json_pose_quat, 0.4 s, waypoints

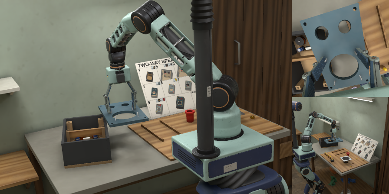R 543 172 164, 0 0 -100, -16 -99 0, 100. Base. Camera -1165 812 796, 87 -39 -31, -43 -90 -7
{"arm": {"position": [0.543, 0.172, 0.164], "rotation": [0.002, 0.997, -0.079, 0.001], "gripper": 0.100}, "base": [0.000, 0.000, 0.000]}

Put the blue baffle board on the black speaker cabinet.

{"arm": {"position": [0.548, 0.326, 0.178], "rotation": [-0.001, 0.990, -0.141, 0.003], "gripper": 0.087}}
